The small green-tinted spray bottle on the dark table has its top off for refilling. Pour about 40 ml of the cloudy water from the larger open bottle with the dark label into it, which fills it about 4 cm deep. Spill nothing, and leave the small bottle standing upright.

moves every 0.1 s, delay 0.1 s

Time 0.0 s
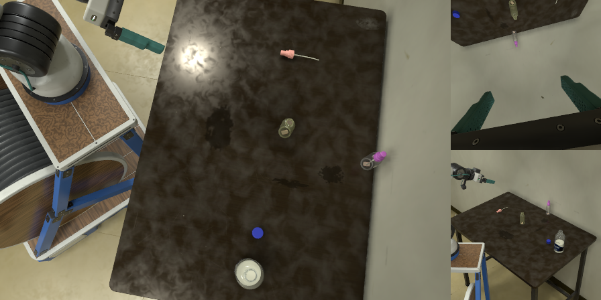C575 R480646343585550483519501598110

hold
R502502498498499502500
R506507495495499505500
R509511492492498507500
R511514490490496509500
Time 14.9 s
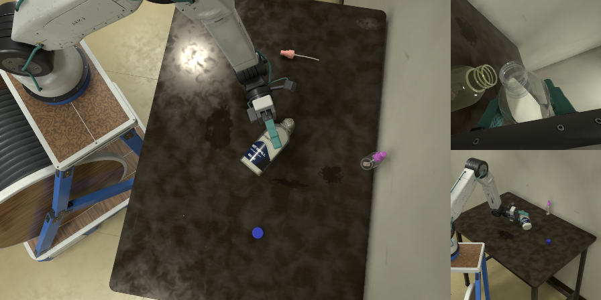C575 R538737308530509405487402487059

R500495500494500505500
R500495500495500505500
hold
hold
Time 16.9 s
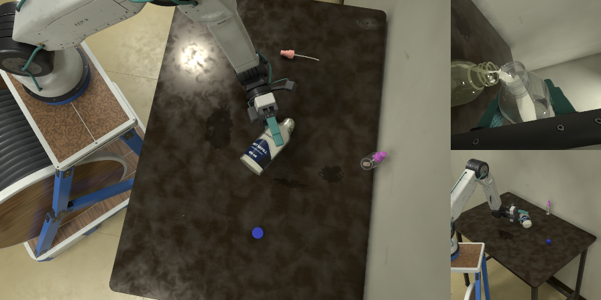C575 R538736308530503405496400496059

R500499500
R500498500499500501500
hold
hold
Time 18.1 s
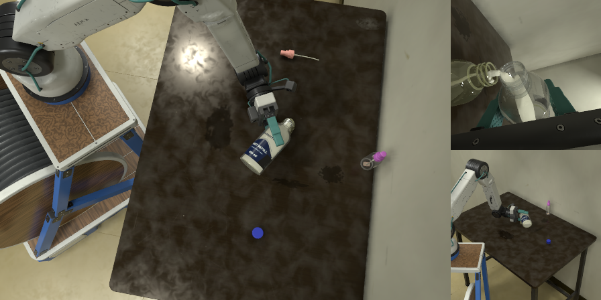C575 R538735308530502405497400497059

hold
hold
hold
hold
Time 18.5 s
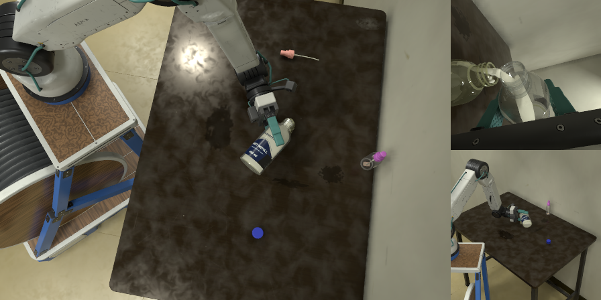C575 R538735308530502405497400497059

hold
hold
hold
hold
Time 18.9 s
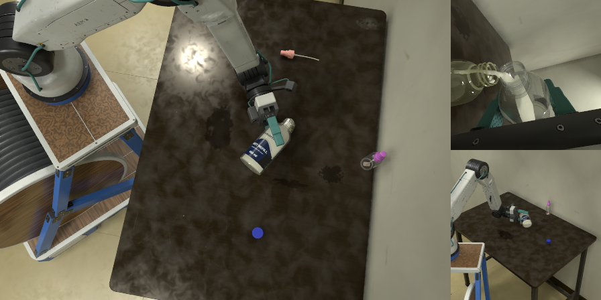C575 R538735308530502405497400497059

hold
hold
R499499500499500501500
hold
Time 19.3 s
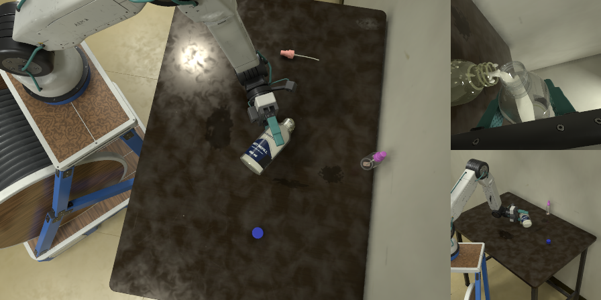C575 R538735308530502405497400497059

R500499500
hold
hold
hold
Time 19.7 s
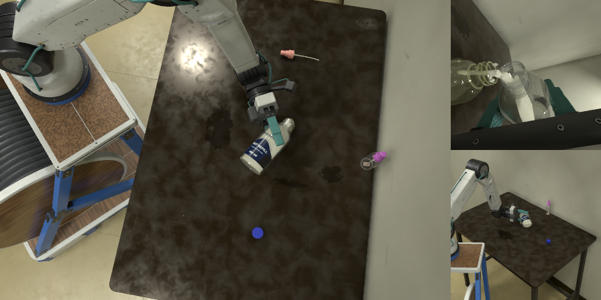C575 R538735308530501405498400498059

hold
hold
hold
R500502500503500497500
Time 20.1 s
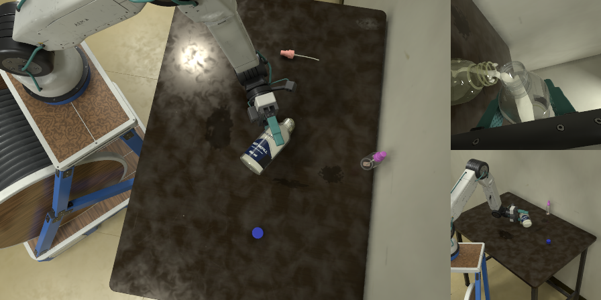C575 R538735308530501405498400498059

R500505501507500493500
R500506501509500492500
R500506500509500492500
R500505500508500493500
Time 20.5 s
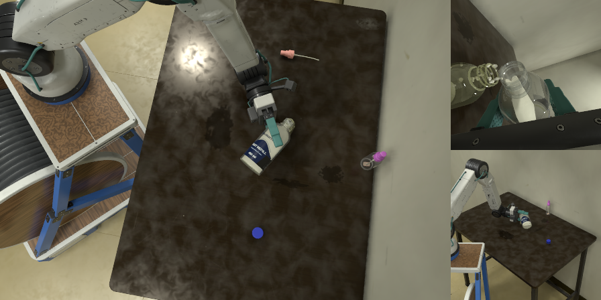C575 R538737308530507405490401489059

R501504501506500494500
R500503501505500496500
R500502500503500498500
hold
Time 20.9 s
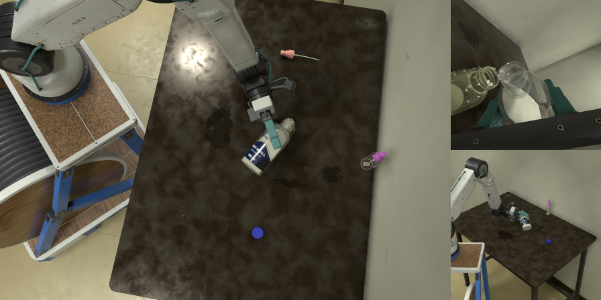C575 R538739308531515406480404478059

hold
R500499500500500500500
hold
hold
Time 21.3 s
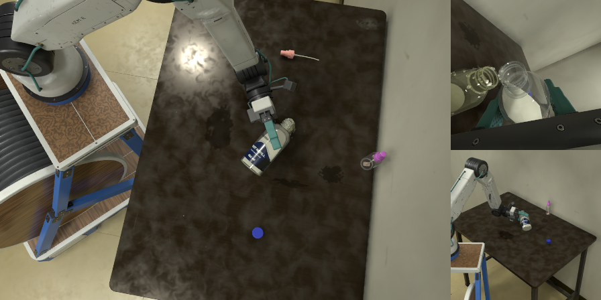C575 R538739308531515406480405478059

R499499499503500497500
R497498498506500494500
R495496495509500492500
R492495492511500490500
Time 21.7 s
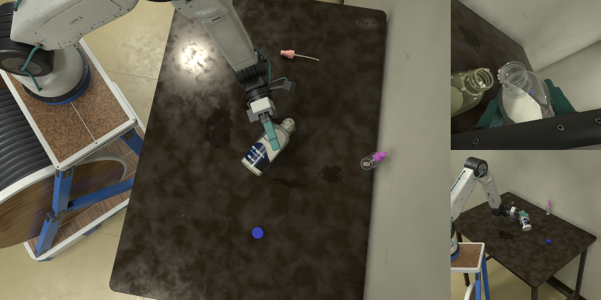C575 R538739307532519407474408472059

R489493488512500489500
R486492485513500488500
R484490482513500488500
R482489480513500488500
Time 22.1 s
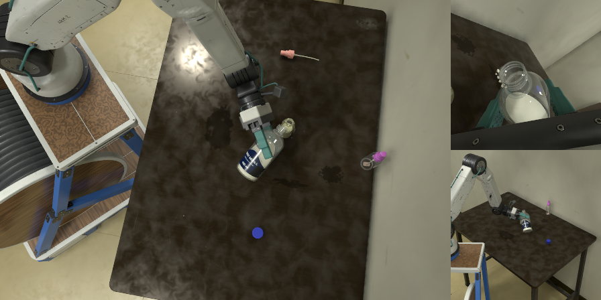C575 R532736301537531412458421455059

R481489477513500488500
R482489473513500488500
R484490467513502488500
R485491463512505488500
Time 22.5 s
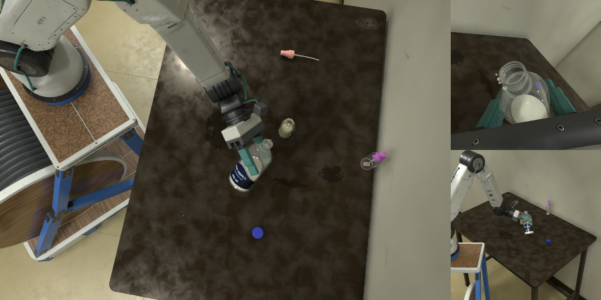C575 R525731290544540420444442441059

R488493462511507489500
R492494463511508489500
R495495464510510488500
R496496464509511489500
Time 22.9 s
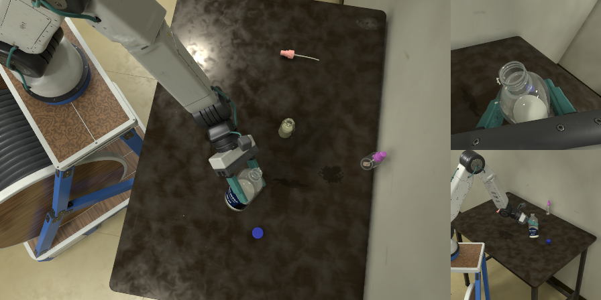C575 R520729274543547423429465439059

R498497464508512489500
R498497463507513489500
R499497461506513489500
R499497458505514489500
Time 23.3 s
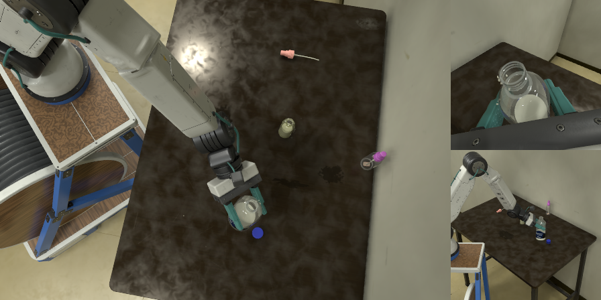C575 R519728259537549421416483449059

R499500455504515491500
R499503453503515493500
R499508455501514496500
R499513460500512499500
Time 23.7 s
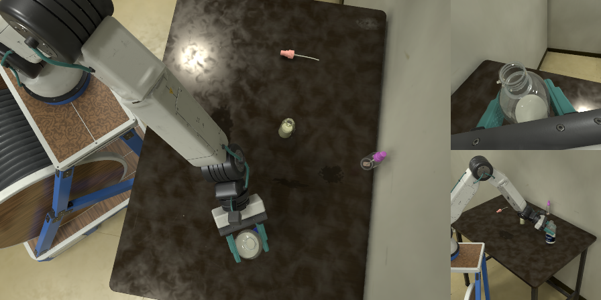C575 R519728239526550417405498469059

R499519471500507500500
R500522482500503500500
R500520491
R500516497500500500540
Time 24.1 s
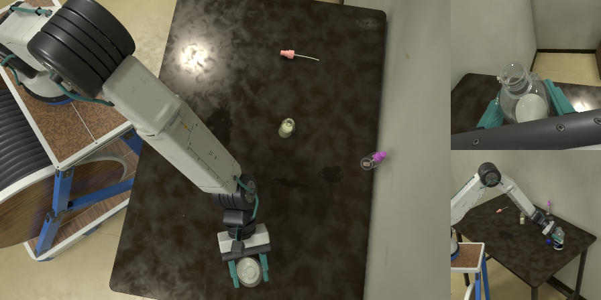C575 R519737225516550415402500481059

R500508500500500499540
R500502501500500500540
R500500501500500500540
R500500500500500500540
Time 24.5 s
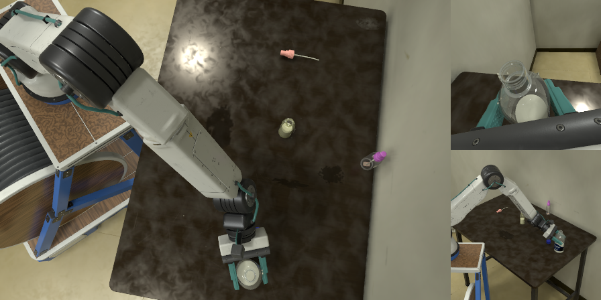C575 R519740224517550415402500481060

R500500500500500500519
hold
hold
hold
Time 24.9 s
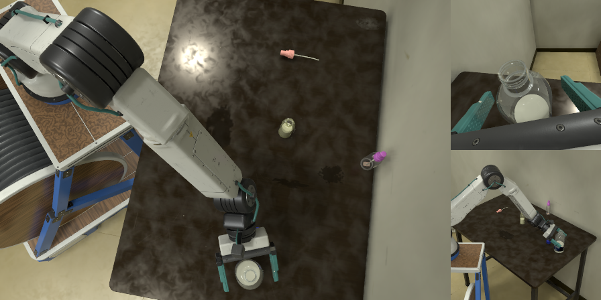C575 R519740224517550415402500481110

hold
R497497512
R495494525
R493488534
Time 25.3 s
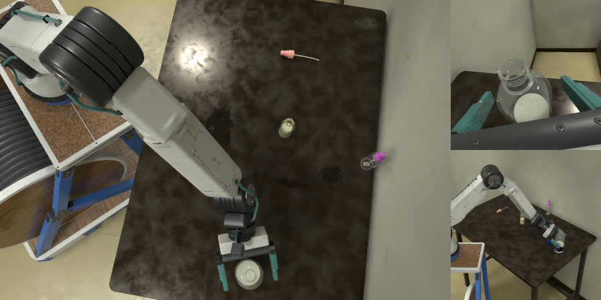C575 R518740228517550415402500481110

R492483538
R492479537
R493477534
R495478527
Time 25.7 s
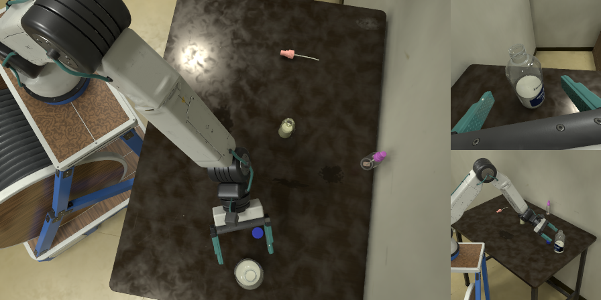C575 R515732244517550415402500481110

R496482520
R498490511
R499497503
hold
